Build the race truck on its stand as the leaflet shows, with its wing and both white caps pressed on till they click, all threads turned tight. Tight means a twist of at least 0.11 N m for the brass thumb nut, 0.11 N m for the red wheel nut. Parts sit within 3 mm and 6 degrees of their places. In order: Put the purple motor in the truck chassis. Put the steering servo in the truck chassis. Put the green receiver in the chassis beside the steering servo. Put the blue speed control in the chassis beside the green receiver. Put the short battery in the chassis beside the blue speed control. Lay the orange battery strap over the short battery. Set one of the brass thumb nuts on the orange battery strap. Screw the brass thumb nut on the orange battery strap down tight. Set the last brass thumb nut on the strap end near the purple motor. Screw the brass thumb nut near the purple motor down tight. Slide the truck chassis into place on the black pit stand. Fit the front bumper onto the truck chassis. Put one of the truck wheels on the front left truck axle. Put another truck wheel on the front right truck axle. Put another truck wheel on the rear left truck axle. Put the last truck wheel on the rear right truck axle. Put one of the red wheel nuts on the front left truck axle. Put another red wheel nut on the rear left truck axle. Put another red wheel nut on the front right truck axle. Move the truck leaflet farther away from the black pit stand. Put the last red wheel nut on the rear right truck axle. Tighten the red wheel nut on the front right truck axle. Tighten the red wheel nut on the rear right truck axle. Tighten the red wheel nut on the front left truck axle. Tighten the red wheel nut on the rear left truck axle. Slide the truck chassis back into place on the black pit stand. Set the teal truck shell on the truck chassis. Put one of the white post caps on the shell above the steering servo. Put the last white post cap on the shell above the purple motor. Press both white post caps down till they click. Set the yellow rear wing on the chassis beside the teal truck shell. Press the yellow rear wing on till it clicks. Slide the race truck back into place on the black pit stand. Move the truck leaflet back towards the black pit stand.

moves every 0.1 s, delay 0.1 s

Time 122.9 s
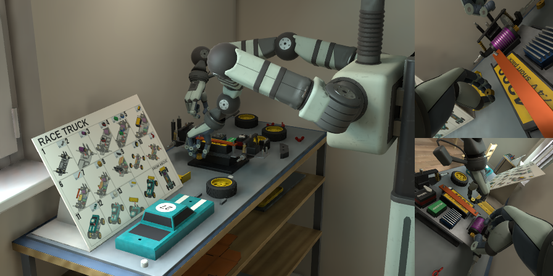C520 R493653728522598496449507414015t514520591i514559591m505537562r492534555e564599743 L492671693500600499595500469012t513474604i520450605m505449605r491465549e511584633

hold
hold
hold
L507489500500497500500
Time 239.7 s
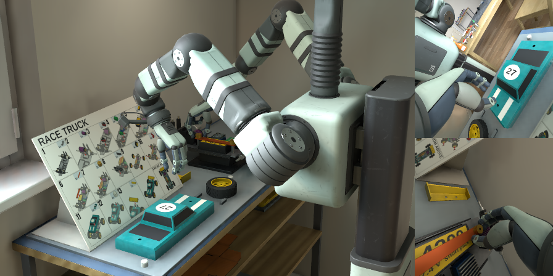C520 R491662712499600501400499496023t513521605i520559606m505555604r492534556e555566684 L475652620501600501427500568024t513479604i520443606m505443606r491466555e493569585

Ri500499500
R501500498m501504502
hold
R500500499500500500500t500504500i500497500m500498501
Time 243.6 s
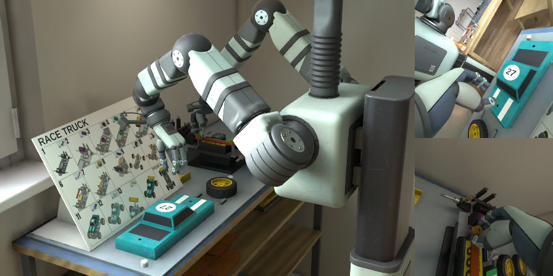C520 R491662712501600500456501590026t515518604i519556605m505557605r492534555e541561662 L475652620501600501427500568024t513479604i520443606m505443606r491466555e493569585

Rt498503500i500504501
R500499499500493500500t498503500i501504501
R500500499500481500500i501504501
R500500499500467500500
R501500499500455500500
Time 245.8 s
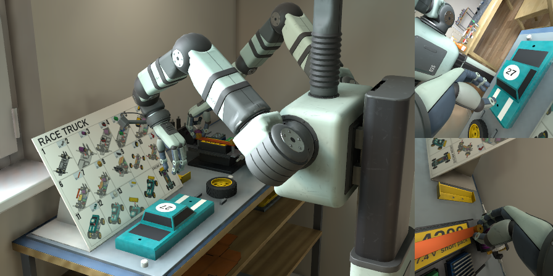C520 R491662712499600500401499490012t512528604i520554605m505550605r492534554e555567684 L475652620501600501427500568024t513479604i520443606m505443606r491466555e493569585

hold
Rt502511496i499491498m500494497r500500498
R501499498500504500500r500500498
R501499498500512500500r500500498
R501499498500520500500t503512496i498492497r500500498
R501499498500527500500t504514495i498491497m499493497r500500498
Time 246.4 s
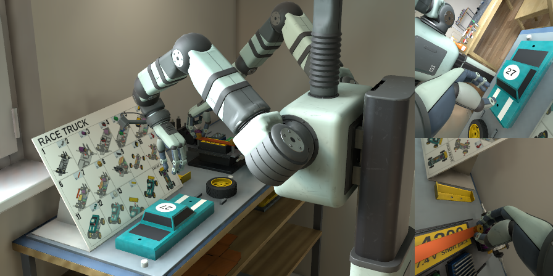C520 R491662712499600500400499500011t511528604i521553606m505550605r492534551e555565682 L475652620501600501427500568024t513479604i520443606m505443606r491466555e493569585

R501499498500531500500t506516494m499492496r500500498
R500499498500533500500t508517494i498490497r500501498
R500499498500533500500t509517494i498489497m500491496r500501498
R500499498500533500500t511517494
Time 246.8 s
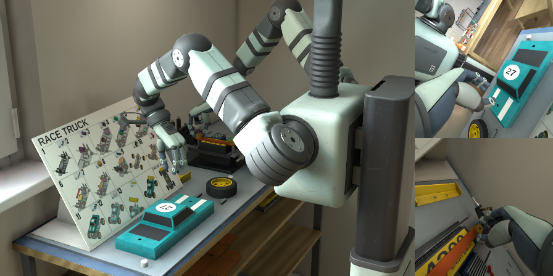C520 R491662713500600500409500543008t507530603i521551605m505550605r492535549e551560674 L475652620501600501427500568024t513479604i520443606m505443606r491466555e493569585

R500499498500534500500
R500499497500533500500t509515495i497492497r500501499
R498498496500530500500t507513495i497490496m500495498
R498498495500525500500
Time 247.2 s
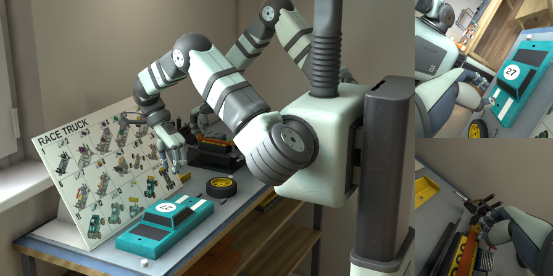C520 R492663713500600500439500579000t507536601i520550605m505544602r492535547e544560665 L476652620501600501427500568024t513479604i520443606m505443606r491466555e493569585

R498499495500517500500
R498499496500508500500t508512496m499495498
hold
Rm499494498
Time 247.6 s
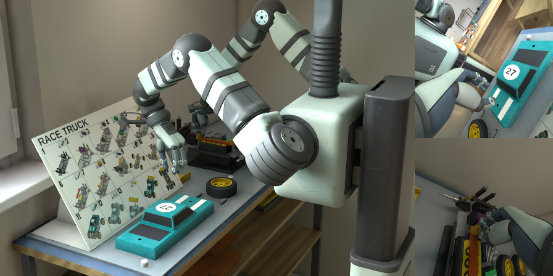C520 R492663713501600500456500590000t507536601i519549605m505544603r492536547e541561663 L475652620501600501427500568024t513479604i520443606m505443606r491466555e493569585

Ri499491497
Rt507510497i499492498m500495498r500500501
R496499495t506500500i500499499m500503500r500499504
Rt506489502i500506500m500510501r500499504
Rt506486502i500508500m500512501r500499505
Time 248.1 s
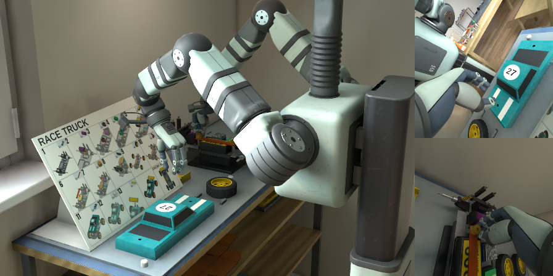C520 R492663713501600500456500590003t507534602i520551605m505548604r492535550e541561662 L475652620501600501427500568024t513479604i520443606m505443606r491466555e493569585

Rt507485502i500508500r500499505
Rt507488502i500504501r500499504
Rt506491502i500503501
R499500499t502497501i501503501
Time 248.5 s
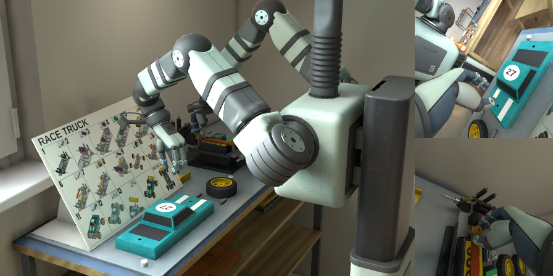C520 R491662712501600500456500590025t514518605i519555605m506557605r492534555e541561662 L475652620501600501427500568024t513479604i520443606m505443606r491466555e493569585

Rt500501500i501504501
R500500498t499502500
R500500498500493500500t499503500i501505501
R500500498500481500500t498503500
R501501499500467500500
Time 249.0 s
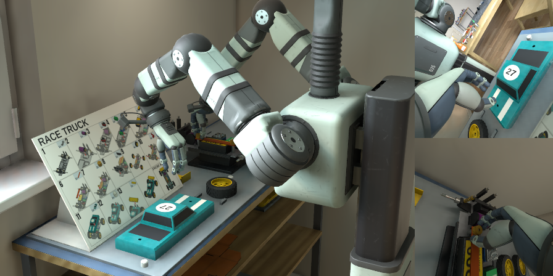C520 R491662712501600500450500587024t514520605i520556605m506557605r492534555e543560664 L475652620501600501427500568024t513479604i520443606m505443606r491466555e493569585

R501501500499455500500t499502499i501505500
R501501500499449501500t499501499
R500501500500447501500
R500500500500450501500t498500500i500501500
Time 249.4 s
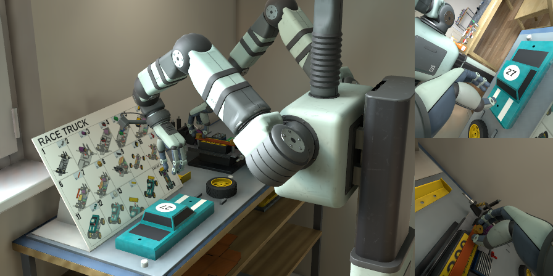C520 R491662712500600500409500541023t514523604i520560605m505556605r492534555e553562677 L475652620501600501427500568024t513479604i520443606m505443606r491466555e493569585

R501500499500458501500t498499500i500497500m500502501
R501500499500471501500t498499501m500504502
Rt499498501
R500499499501496500500t500499500m500505502
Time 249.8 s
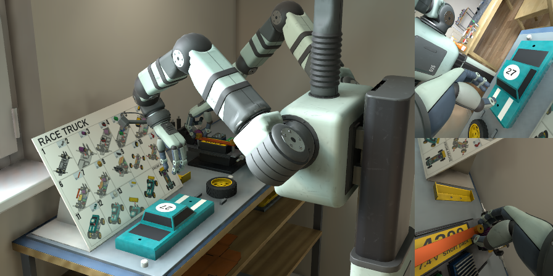C520 R491662712499600500400499491022t512522604i520558605m505555604r492534555e556567684 L475652620501600501427500568024t513479604i520443606m505443606r491466555e493569585

Rt501500500
R500499499500499500500m500505502
R500500499m500505501
Rm500506501
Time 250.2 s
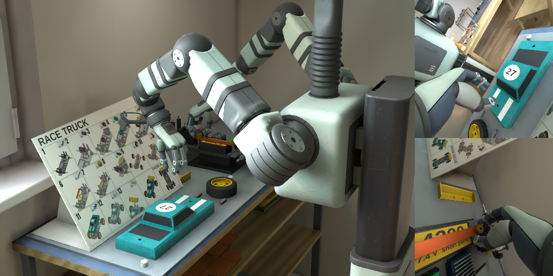C520 R491662712499600500401499489023t512521604i520558605m505556605r492534555e556567684 L475652620501600501427500568024t513479604i520443606m505443606r491466555e493569585

Rt500504500i499497500m500498501
Rt500505500i499495500m500497501
Rt500505500i500495500m500496500
Rt500505500i500501500m500495500
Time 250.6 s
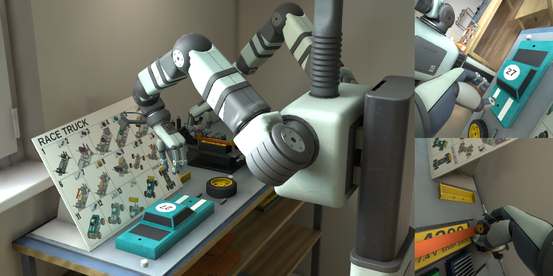C520 R491662712499600500401499489016t512525605i520555605m505553605r492534555e556567684 L475652620501600501427500568024t513479604i520443606m505443606r491466555e493569585

Rt500505500i500501500m500495500
Rt501503499i499497499m500499499
Rt501508497i499492498m500497498r500500498
Rt501511496i499491498m500495497
Rt501512496i499491498m500494497r500500497
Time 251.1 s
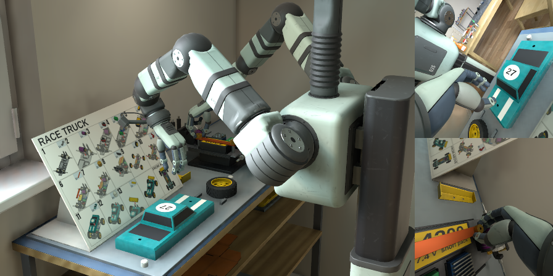C520 R491662712499600500401499489012t512528604i520554605m505551605r492534553e556567684 L475652620501600501427500568024t513479604i520443606m505443606r491466555e493569585

Rt502512496
R501499499500505500500r500500498
R501499499500512500500r500500498
R500499498500520500500r500500498
R500499498500527500500t504513496i498491497r500500498
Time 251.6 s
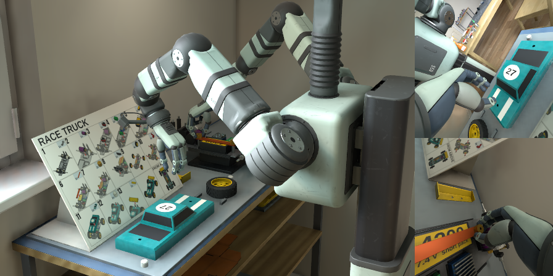C520 R491662712500600500400500500011t511528604i520554606m506551605r492534551e555565682 L475652620501600501427500568024t513479604i520443606m505443606r491466555e493569585

R501499498500531500500t506515495m499494498r500500498
R501499498500533500500t507517494i498490497m499493497r500501498
R500499498500533500500t509517494
R500499498500533500500t511516494m500492496
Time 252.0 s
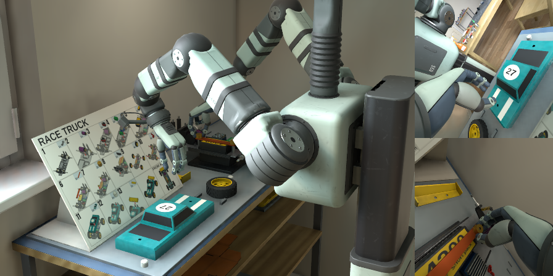C520 R491662712500600500410500543008t506530603i520552605m505550605r492534548e551560674 L475652620501600501427500568024t513479604i520443606m505443606r491466555e493569585

R500498498500533500500i498491497r500501499
R500498497500533500500t509516495i498490497m500493498
R498499495500530500500
R497499495500525500500i499491497r500501499
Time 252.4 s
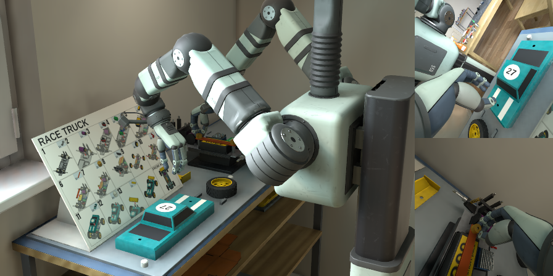C520 R492662713500600500439500579000t508537602i520550605m505545603r492535547e544560665 L476652621501600501427500568024t513479604i520443606m505443606r491466555e493569585

R497499495500517500500t507512495i498490497m499495498
Rm499494498
hold
Rt508513495i498490496m500494497
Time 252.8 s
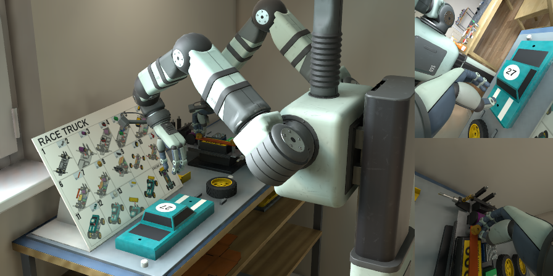C520 R492663713500600500456500590000t506537601i520549605m505545604r492536546e541561663 L475652620501600501427500568024t513479604i520443606m505443606r491466555e493569585

hold
Rt508510496i499492497m500495497r500500501
R497499495t507500500i500498499m500502500r500499504
Rt507488502i500506500m500509501r500498508
Rt506485503i500508500m500512502r500499506
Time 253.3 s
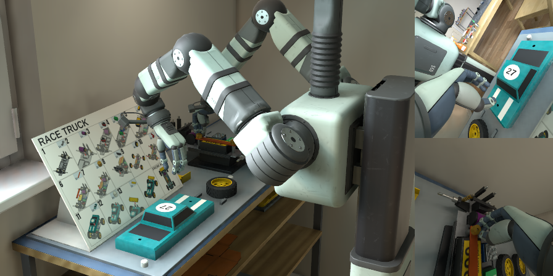C520 R492662713500600500456500590000t506536602i520550605m505547604r492535549e541561663 L475652620501600501427500568024t513479604i520443606m505443606r491466555e493569585

Rt508484503i500508500r500499504
Rt508488502i500504500r500499502
Rt506492501
Rt501498500i501502501
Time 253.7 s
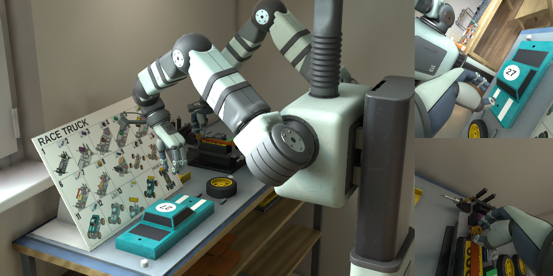C520 R491662712500600500456500590025t514519605i519556605m505557606r492534555e541561662 L475652620501600501427500568024t513479604i520443606m505443606r491466555e493569585

Rt499501500i501503501
R501500499t498503500
R501500499500493499500t498503500i501504501
R501500499500481499500t497503500i501504501
